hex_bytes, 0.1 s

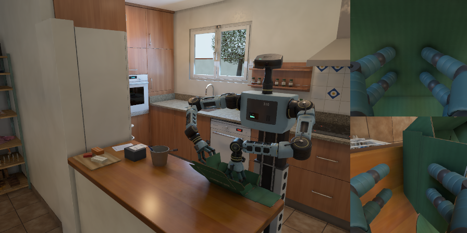R 214 604 1357, 50 71 -49, 51 -70 -50, 46, tips 19 -31 131, 19 31 131, -19 31 131, -19 -31 131. L 332 669 1205, 0 100 0, 69 0 -72, 31, tips 19 23 131, 19 -24 131, -19 -23 131, -19 23 131. Base. Camera 1627, 0 23 97, 100 1 0

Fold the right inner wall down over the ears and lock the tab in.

7EE73D7ED7F77ED7FB96A800800800800800800800800800800800800800800800800800800BF0800800800800800800800800800800800800800800800
